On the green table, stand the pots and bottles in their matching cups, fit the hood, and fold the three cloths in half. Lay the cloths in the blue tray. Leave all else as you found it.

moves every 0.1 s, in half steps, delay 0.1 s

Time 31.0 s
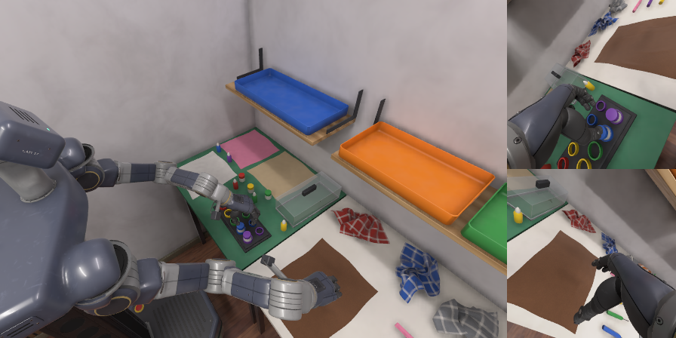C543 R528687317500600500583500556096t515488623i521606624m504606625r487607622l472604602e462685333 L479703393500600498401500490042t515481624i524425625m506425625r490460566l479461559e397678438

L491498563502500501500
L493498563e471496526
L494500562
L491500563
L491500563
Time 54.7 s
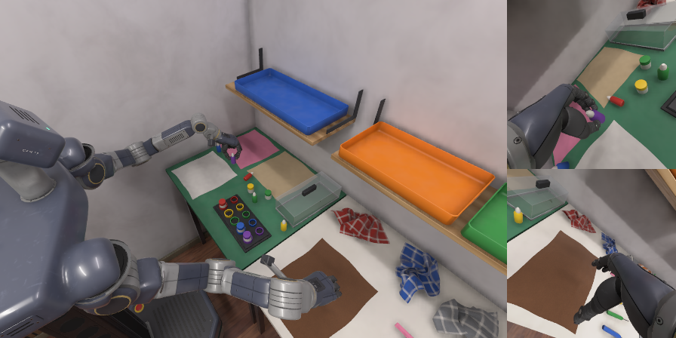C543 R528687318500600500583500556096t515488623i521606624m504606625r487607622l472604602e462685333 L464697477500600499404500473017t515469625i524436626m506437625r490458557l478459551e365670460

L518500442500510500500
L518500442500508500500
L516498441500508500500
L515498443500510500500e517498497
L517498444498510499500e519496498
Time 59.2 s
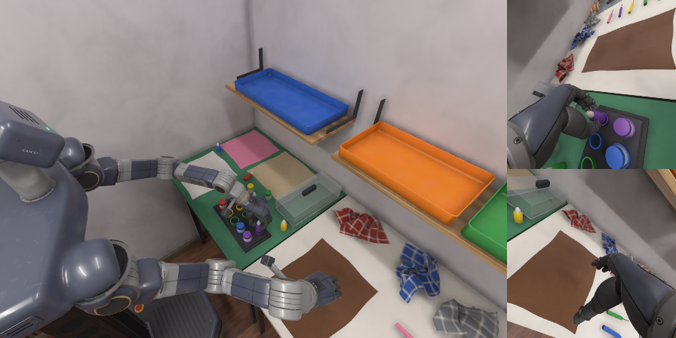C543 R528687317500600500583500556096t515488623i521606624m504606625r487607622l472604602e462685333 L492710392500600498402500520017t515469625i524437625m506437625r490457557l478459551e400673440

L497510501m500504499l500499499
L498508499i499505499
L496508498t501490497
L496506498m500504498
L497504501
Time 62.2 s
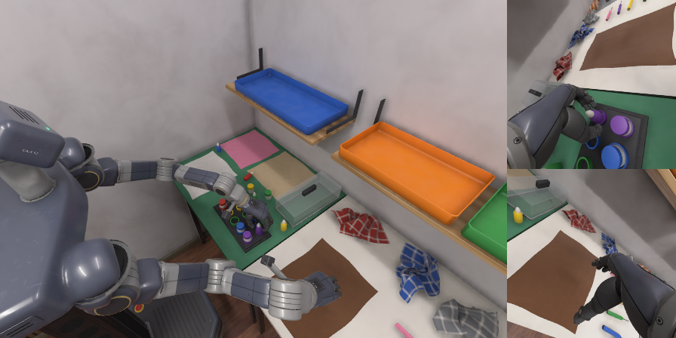C543 R528687317500600500583500556096t515488623i521606624m504606625r487607622l472604602e462685333 L492714393500600498402500520034t515478624i523428625m506429625r490460565l479461559e399675439

L498496499t500505500i500496500m500495500
L498492499
L497486501
L497478501
L497470501
L498462499
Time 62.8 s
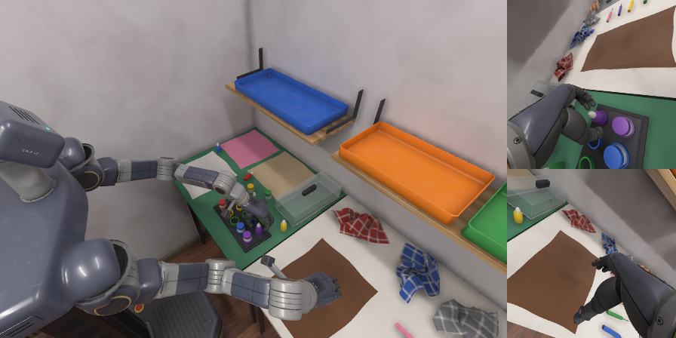C543 R528687317500600500583500556096t515488623i521606624m504606625r487607622l472604602e462685333 L492711393500600498402500520043t515483624i524424625m506424625r490460566l479461560e400674439

L497456501e513476509
L497450501
L493454510499496502500
L488468523499490502500
L484482537500486500500
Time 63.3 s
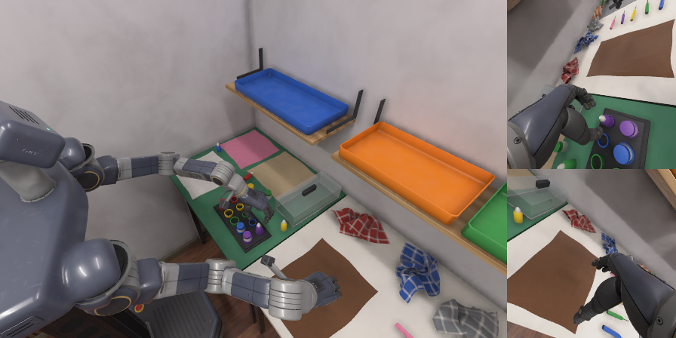C543 R528687317500600500583500556096t515488623i521606624m504606625r487607622l472604602e462685333 L491700393500600498402500518044t515483624i524424625m506424625r490460566l479461560e402669442

L479492541500486500500
L478498543500486500500
L480500544500484500500
L481500542500484500500e478502516
L481500542502484501500
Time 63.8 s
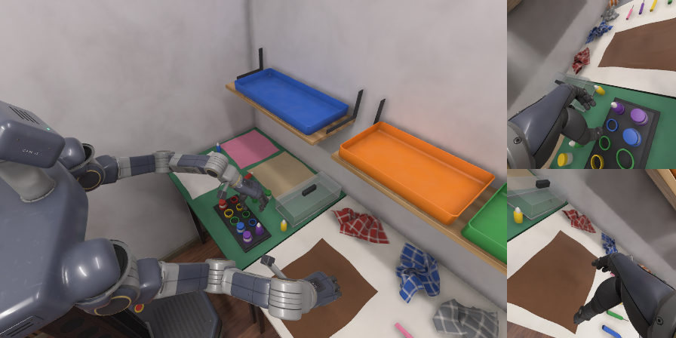C543 R528687317500600500583500556096t515488623i521606624m504606625r487607622l472604602e462685333 L487697404500600497400500504044t515483624i524424625m506424625r490460566l479461560e396670446

L479498541502484501500
L479498541500486500500
L481498542500486500500
L481500542500484500500
L481500542500484500500
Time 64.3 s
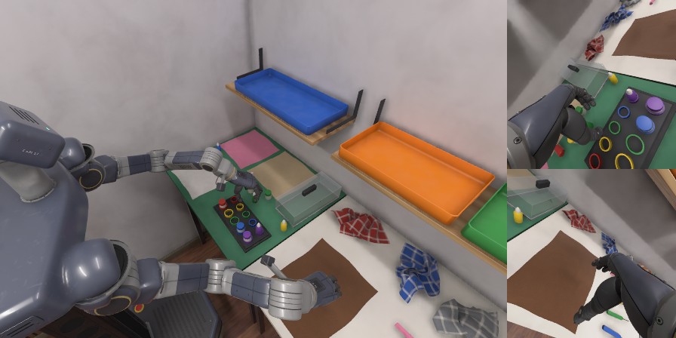C543 R528687317500600500583500556096t515488623i521606624m504606625r487607622l472604602e462685333 L482697416500600498401500490044t515483624i524424625m506424625r490460566l479461560e390672449

L481498542502484501500
L481498542502484501500e480498512
L479498541500486500500
L479498541500486500500
L482500540500484500500
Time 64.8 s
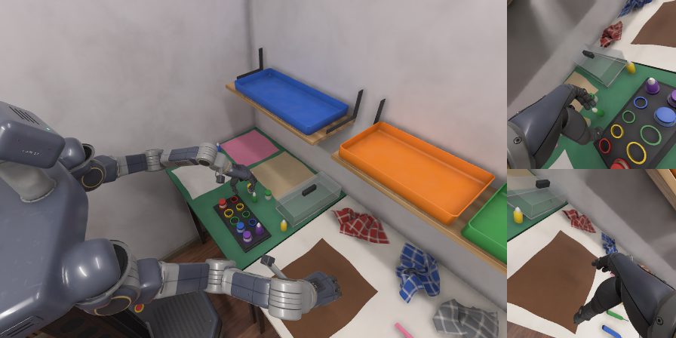C543 R528687317500600500583500556096t515488623i521606624m504606625r487607622l472604602e462685333 L477697428500600498403500475044t515483624i524424625m506424625r490460566l479461560e383673452

L481500542502484501500
L481498542502484501500
L481498542500484500500
L479500541500486500500e480498508
L480500539500486500500
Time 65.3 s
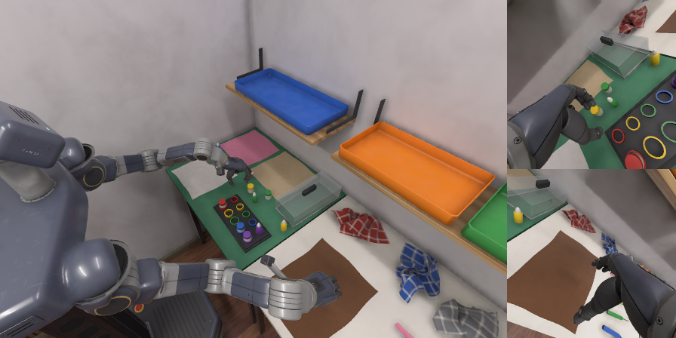C543 R528687318500600500583500556096t515488623i521606624m504606625r487607622l472604602e462685333 L472697440500600498408500460044t515483624i524424625m506424625r490460566l479461560e378675453

L482498540500484500500
L481498542500484500500
L481498542502484501500
L481500542502484501500
L481500542500484500500
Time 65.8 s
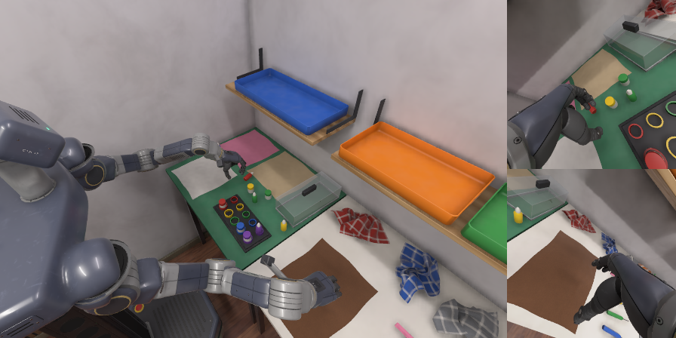C543 R528687318500600500583500556096t515488623i521606624m504606625r487607622l472604602e462685333 L467697451500600498415499447044t515483624i524424625m506424625r490460566l479461560e373675454

L479498541500484500500
L479498541502486501500e487494507
L482500540502486501500e487494507
L482498540500484500500e488496505
L481498542500484500500
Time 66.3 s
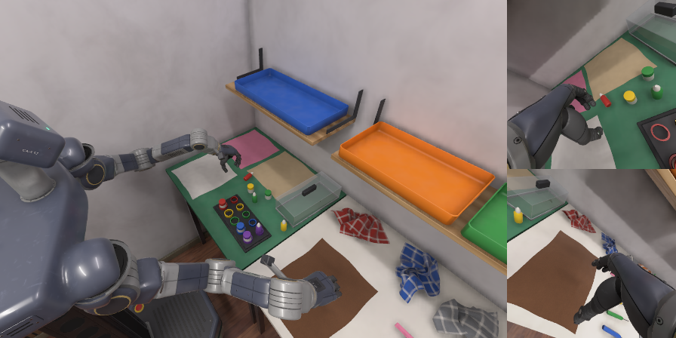C543 R528687318500600500583500556096t515488623i521606624m504606625r487607622l472604602e462685333 L463698463500600499424499435044t515483624i524424625m506424625r490460566l479461560e369675456

L481498542500484500500
L481498542500484500500
L482498540503484499500
L480500539503486499500
L480500539500486500500
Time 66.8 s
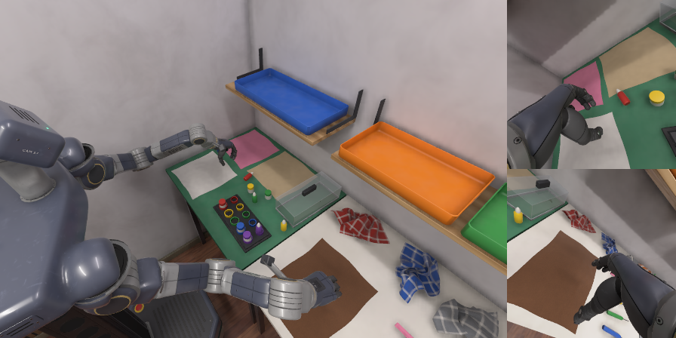C543 R528687318500600500583500556096t515488623i521606624m504606625r487607622l472604602e462685333 L458697475500600499435500424044t515483624i524424625m506424625r490460566l479461560e366675456

L481498542500484500500e496490507
L481498542500484500500e496488509
L482500540500484500500
L482498540502484501500
L479498541502484501500
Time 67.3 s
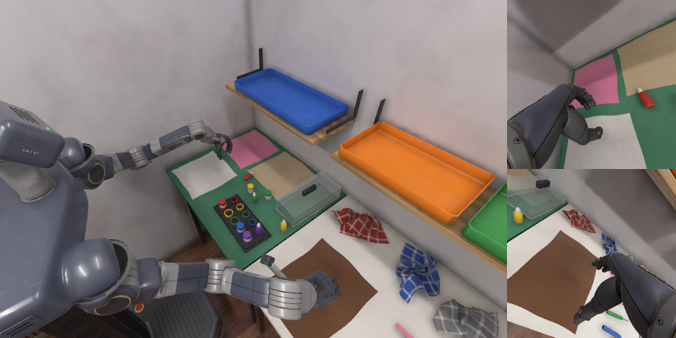C543 R528687318500600500583500556096t515488623i521606624m504606625r487607622l472604602e462685333 L453698487500600499447499415044t515483624i524424625m506424625r490460566l479461560e364673458

L479498541500484500500
L482498540500486500500
L482498540502486501500
L481498542502486501500
L480498544500488500500e498488508
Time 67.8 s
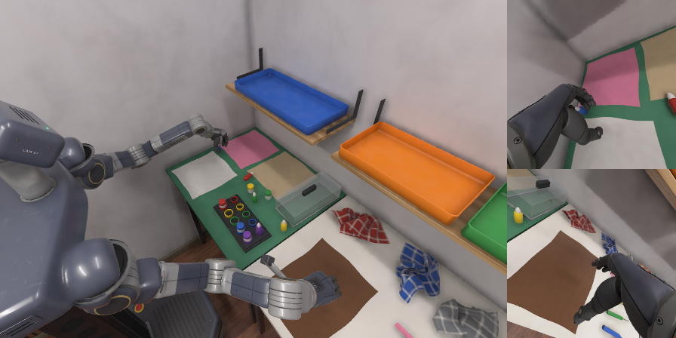C543 R528687318500600500583500556096t515488623i521606624m504606625r487607622l472604602e462685333 L448697499500600500459500409044t515483624i524424625m506424625r490460566l479461560e364672458

L481498546501490498500e497486510
L481498546501492498500
L482498545500494500500
L482498545
L487500534502498501500
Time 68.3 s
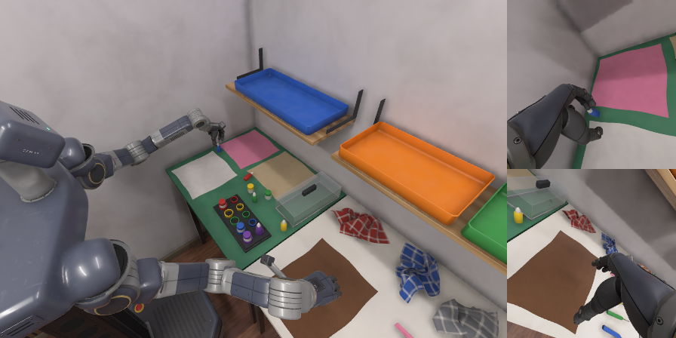C543 R528687318500600500583500556096t515488623i521606624m504606625r487607622l472604602e462685333 L443697512500600499468500405044t515483624i524424625m506424625r490460566l479461560e363669460

L492498516
hold
hold
hold
hold
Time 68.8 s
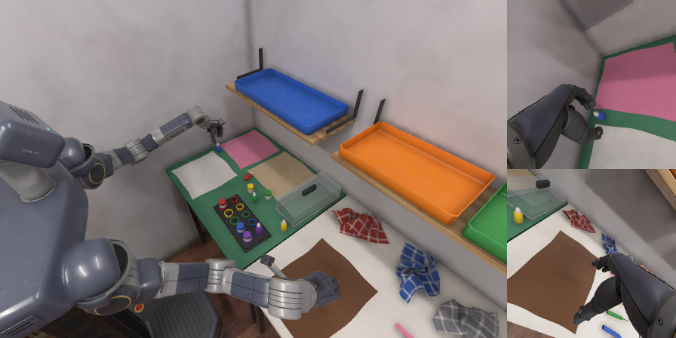C543 R528687318500600500583500556096t515488623i521606624m504606625r487607622l472604602e462685333 L442697516500600500469500405044t515483624i524424625m506424625r490460566l479461560e363668461

L499500497
hold
L502498496
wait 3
L492498516
L487500531
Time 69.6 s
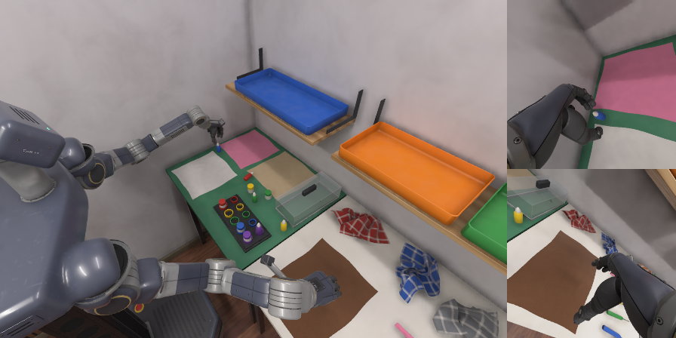C543 R528687318500600500583500556096t515488623i521606624m504606625r487607622l472604602e462685333 L442697516500600500469500405044t515483624i524424625m506424625r490460566l479461560e363668461

L487502534
L487506529
L491512522
L493514514
L496514507
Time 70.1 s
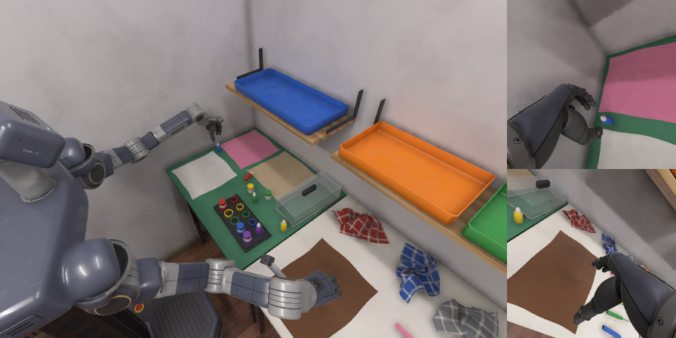C543 R528687318500600500583500556096t515488623i521606624m504606625r487607622l472604602e462685333 L439699525499600500469500405044t515483624i524424625m506424625r490460566l479461560e364666462

L497514501e498500499
L498512499
L498506499
hold
hold
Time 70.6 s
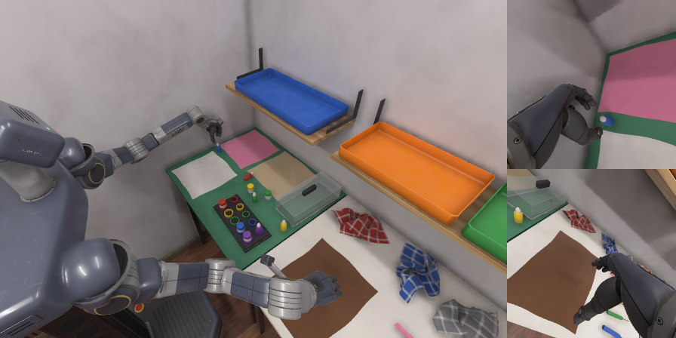C543 R528687318500600500583500556096t515488623i521606624m504606625r487607622l472604602e462685333 L439703526500600500469500405044t515483624i524424625m506424625r490460566l479461560e363667461

hold
L499502497
L498508499
L498514499
L498518499
L498522499
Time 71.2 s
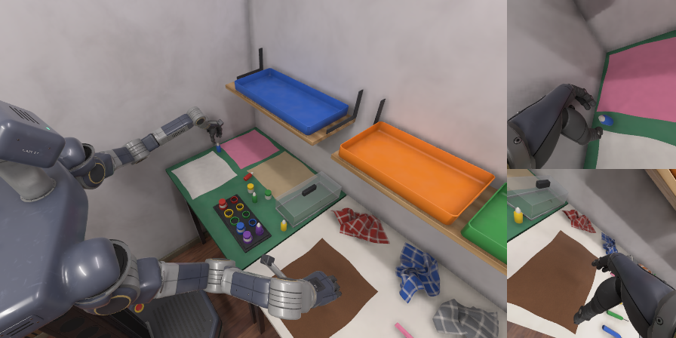C543 R528687318500600500583500556096t515488623i521606624m504606625r487607622l472604602e462685333 L439705526500600500469500405044t515483624i524424625m506424625r490460566l479461560e363668461

L498524499
L500524500
L500524500
L499524497
L499522497
